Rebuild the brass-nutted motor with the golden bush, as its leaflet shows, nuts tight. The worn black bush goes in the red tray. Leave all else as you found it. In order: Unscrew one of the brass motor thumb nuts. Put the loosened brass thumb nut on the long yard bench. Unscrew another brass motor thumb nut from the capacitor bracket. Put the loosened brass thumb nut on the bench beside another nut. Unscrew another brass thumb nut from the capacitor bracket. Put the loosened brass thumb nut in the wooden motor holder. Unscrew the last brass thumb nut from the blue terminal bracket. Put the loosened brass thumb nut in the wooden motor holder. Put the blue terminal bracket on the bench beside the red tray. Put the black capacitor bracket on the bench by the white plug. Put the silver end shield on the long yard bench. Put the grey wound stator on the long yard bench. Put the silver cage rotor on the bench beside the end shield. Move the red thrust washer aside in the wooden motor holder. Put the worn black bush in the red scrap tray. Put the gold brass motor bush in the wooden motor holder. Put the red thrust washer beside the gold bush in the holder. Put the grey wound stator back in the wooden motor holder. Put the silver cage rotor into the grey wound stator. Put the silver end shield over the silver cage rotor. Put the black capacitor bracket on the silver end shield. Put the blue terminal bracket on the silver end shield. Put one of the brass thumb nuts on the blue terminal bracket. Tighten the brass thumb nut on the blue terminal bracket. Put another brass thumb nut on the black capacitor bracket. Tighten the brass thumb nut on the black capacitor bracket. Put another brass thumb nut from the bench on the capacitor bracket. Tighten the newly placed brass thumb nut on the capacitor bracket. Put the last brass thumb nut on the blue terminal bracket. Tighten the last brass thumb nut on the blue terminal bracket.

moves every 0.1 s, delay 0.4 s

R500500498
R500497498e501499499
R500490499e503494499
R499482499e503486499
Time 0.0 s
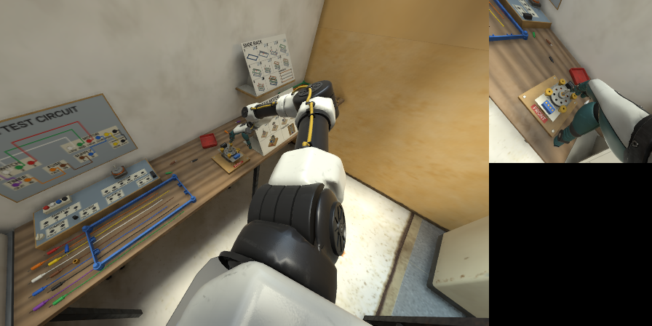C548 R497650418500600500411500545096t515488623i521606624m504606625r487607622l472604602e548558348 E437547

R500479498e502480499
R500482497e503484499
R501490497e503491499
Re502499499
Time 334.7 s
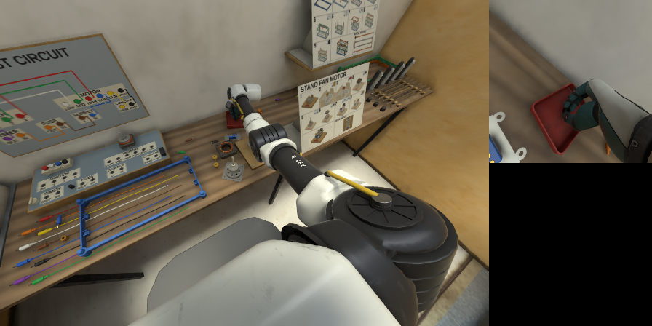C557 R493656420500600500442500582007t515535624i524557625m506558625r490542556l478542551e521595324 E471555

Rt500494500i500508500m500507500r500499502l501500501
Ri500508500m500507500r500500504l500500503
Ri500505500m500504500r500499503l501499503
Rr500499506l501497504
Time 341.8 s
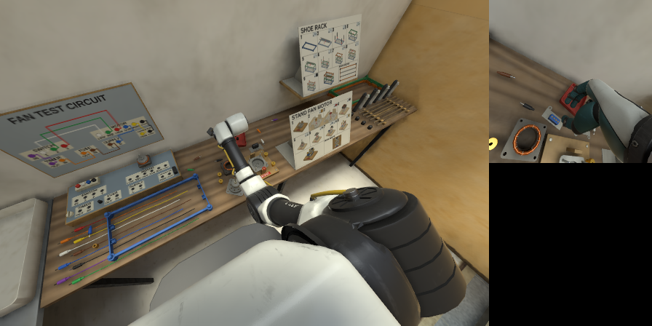C555 R483657390499600500469500595024t515527624i524566625m506566625r490540566l478539559e518626294 E471555

B500500552
B500500558
B500500564
B500500568
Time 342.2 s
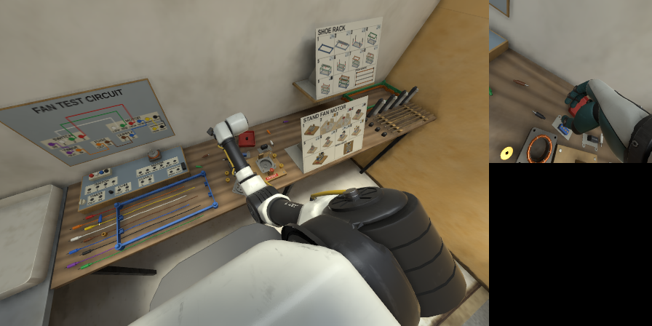C555 R483657390499600500469500595024t515527624i524566625m506566625r490540566l478539559e518626294 E471555

B500500573
B500500576
B500500580
B500500581
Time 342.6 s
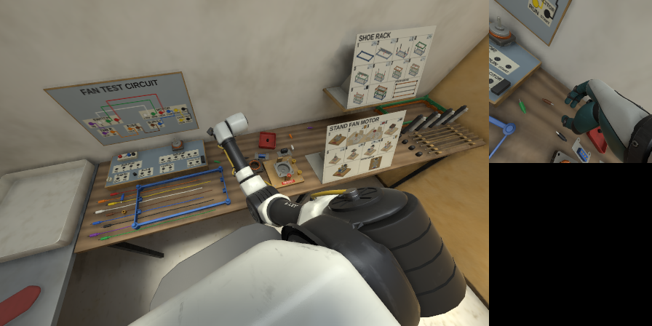C555 R483657390500600500469500595024t515527624i524566625m506566625r490540566l478539559e518626294 E471555

B500500581
B500500582
B500500582
B500500579
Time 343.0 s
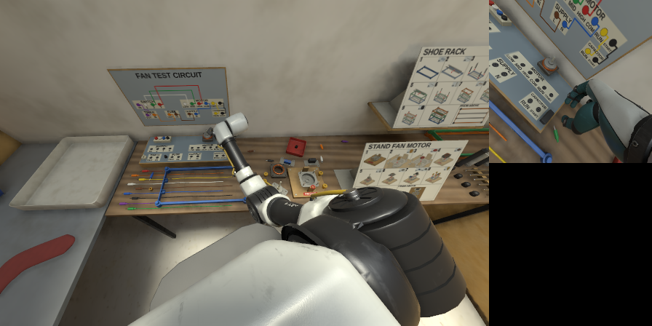C555 R483657390500600500469500595024t515527624i524566625m506566625r490540566l478539559e518626294 E471555

B500500576
B500500573
B500500568
B500500564
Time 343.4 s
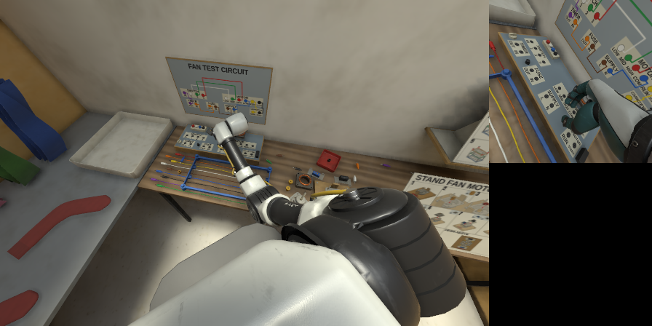C555 R483657390500600500469500595024t515527624i524566625m506566625r490540566l478539559e516626294 E471555

B500500557
B500500551
B500500544
B500500537
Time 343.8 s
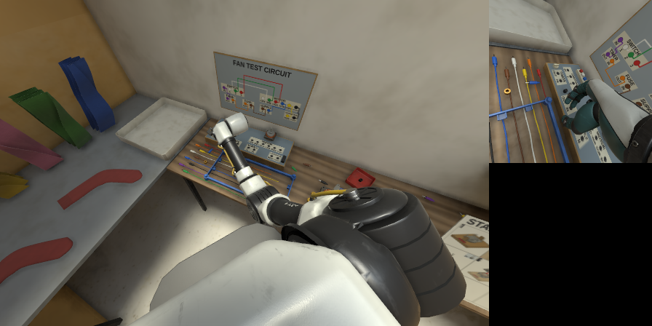C555 R483657390500600500469500595024t515527624i524566625m506566625r490540566l478539559e518626294 E471555

B500500529
B500500521
B500500513
hold
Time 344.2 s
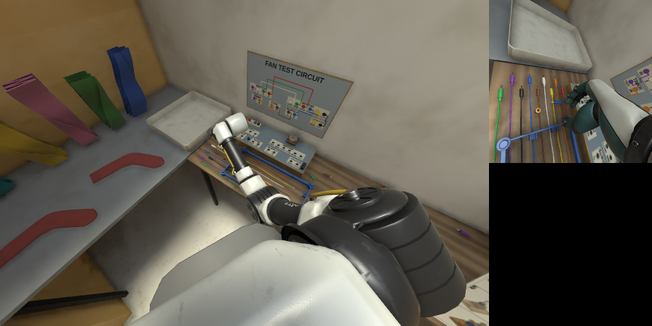C555 R483657390500600500469500595024t515527624i524566625m506566625r490540566l478539559e518626294 E471555

hold
R500501499
R500506499
R500514498
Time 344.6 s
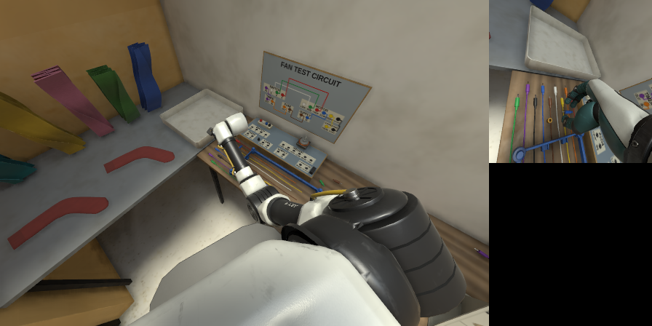C555 R483657390500600500469500595024t515527624i524566625m506566625r490540566l478539559e518626294 E471555

R500527498
R501538497
R502545497
R502543497
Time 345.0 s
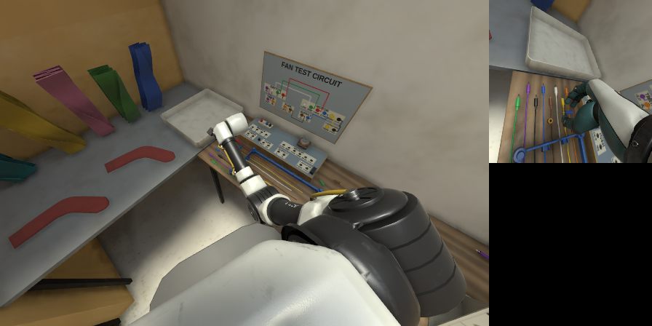C555 R483658390499600500469500595024t515527624i524566625m506566625r490540566l478539559e518626294 E471555

R501534497
R500522498
R500510499
R500504499
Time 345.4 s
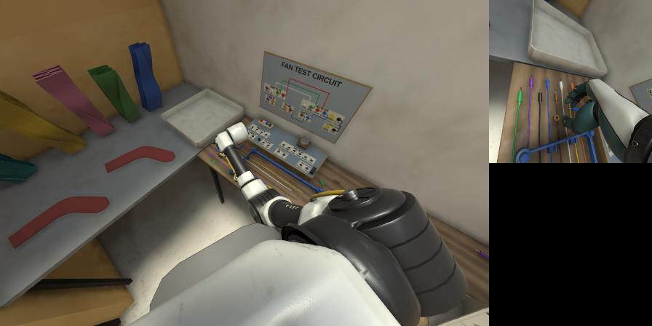C555 R484673389500600500469500595024t515527624i524566625m506566625r490540566l478539559e520628292 E471555

hold
hold
hold
hold
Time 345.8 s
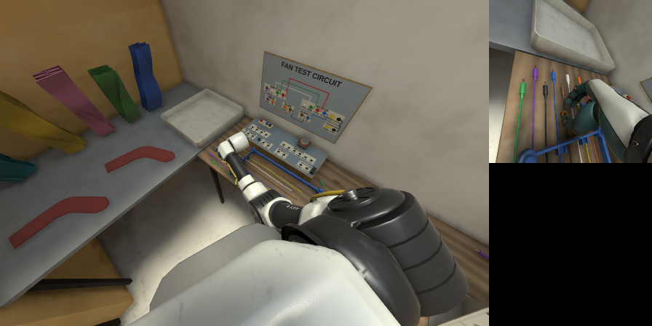C555 R484681389499600500469500595024t515527624i524566625m506566625r490540566l478539559e520628291 E471555

hold
hold
R499500499
R498500499
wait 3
R501504500500501499500
R504507500
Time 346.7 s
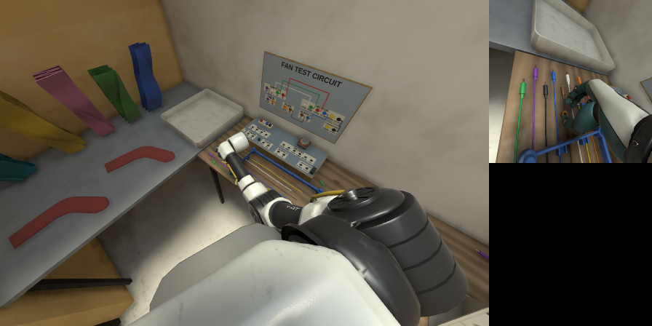C555 R484681389500600500469500595024t515527624i524566625m506566625r490540566l478539559e520628291 E471555

R504512500
R504515499
R502514499
R501510499
R500506500
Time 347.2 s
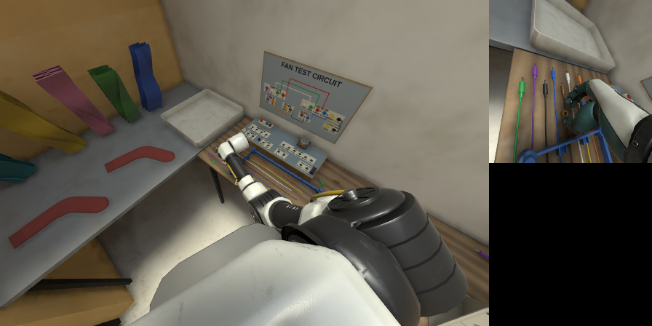C555 R485683389500600500470500595024t515527624i524566625m506566625r490540566l478539559e520628292 E471555

hold
hold
R499500499
hold
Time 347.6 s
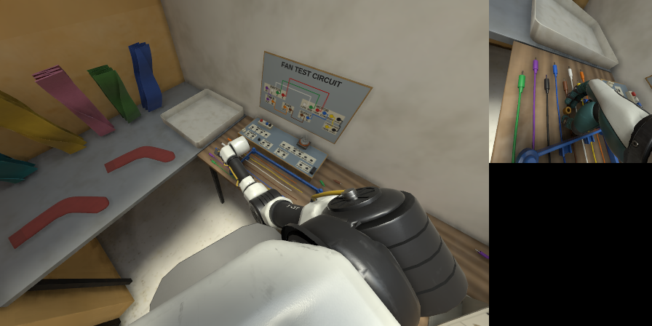C555 R486688389500600500470500595024t515527624i524566625m506566625r490540566l478539559e520628292 E471555

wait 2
Rt500503500i500496500m500496500
hold
Ri500496500m500496500
Rt500503500i500496500m500496500
Ri500496500m500496500
Ri500496500m500496500
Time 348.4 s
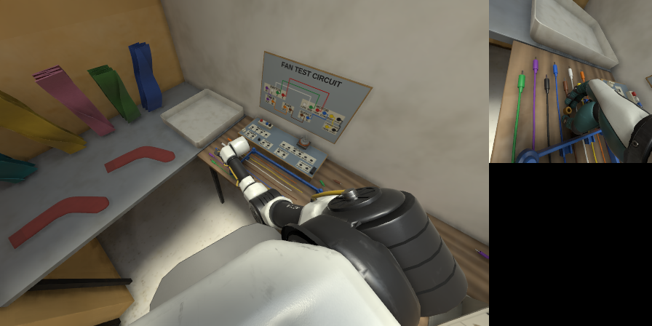C555 R486688389500600500470500595021t515529624i524565625m506564625r490540566l478539559e520628292 E471555

Rt500503500i500496500m500496500
hold
Rt499500500i499500500m500499500
Rt500504499i499499499m500498499r500501498l501501499
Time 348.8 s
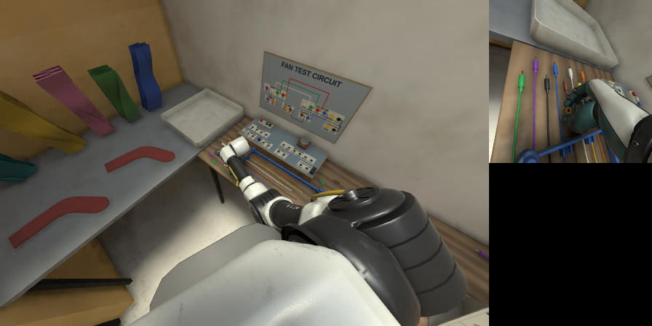C555 R486688389500600500470500595013t515532624i524560625m506559625r490540566l478539559e520628292 E471555

Rt500505498i499498499r500500497l501501497
R500497499t501506498
R500491499m499497498r500500497l500500497
R499482499t500506499i500496499m499496498r500500497
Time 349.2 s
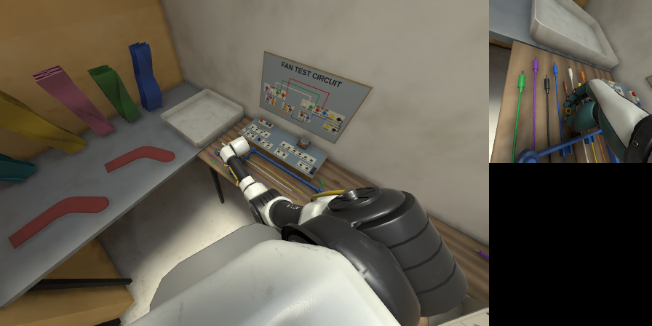C555 R486688389500600500470500595010t515532624i524557625m507558625r490540566l478539559e520628292 E471555

R499473499l500501498
R499463500m500497499r500500497l501501498
R499456500l501501498
R500455500
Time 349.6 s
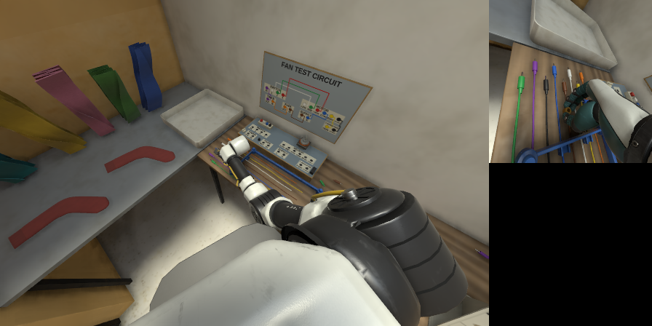C555 R486685389500600500470500595008t516534623i523557625m506557625r490540562l479539556e521628292 E471555

R500460499t500507498m500495498r500501498l500501498
R500471499t500509497i499496499
R499482499t500507498r500501498
R499492499t500506498i499497499m500496499r500501499l500501499
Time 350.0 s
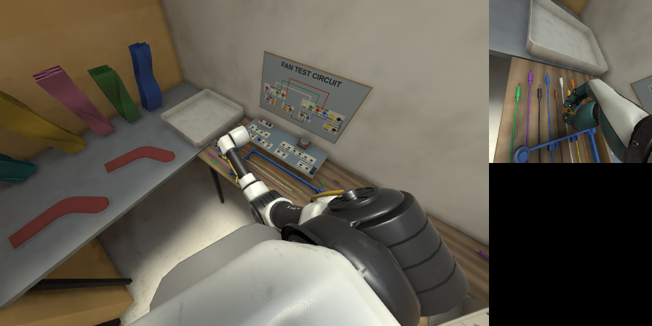C555 R486670389500600500470500595008t516534624i524556625m506557625r490540559l479540553e521628291 E471555

hold
Rr499501499
Rr499501499
hold
